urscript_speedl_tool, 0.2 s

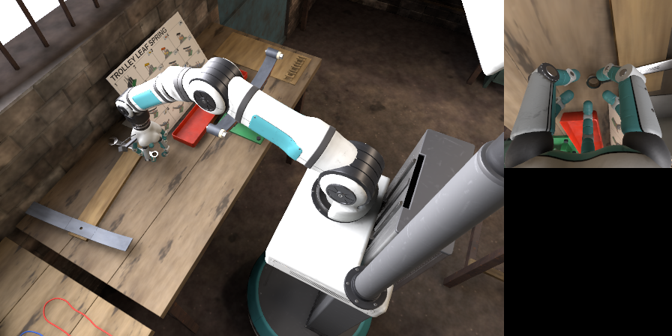R -359 1026 720, 5 100 -2, 4 2 100, 52, tips 0 -34 146, 33 -11 147, 20 28 146, -20 28 147, -32 -11 146. Base. Camera 1923, 0 85 53, 100 0 0

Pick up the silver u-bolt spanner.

speedl(in_tool([0.005, 0.004, 0.034, 0.00, 0.00, 0.00]), a=5)
rq_move(170)
set_thumb([0.000, 0.000, 0.000])
set_index([0.000, 0.000, 0.000])
set_middle([0.000, 0.000, 0.000])
set_ring([0.000, 0.000, 0.000])
set_little([0.000, 0.000, 0.000])
set_base([0.000, 0.000, 0.00])
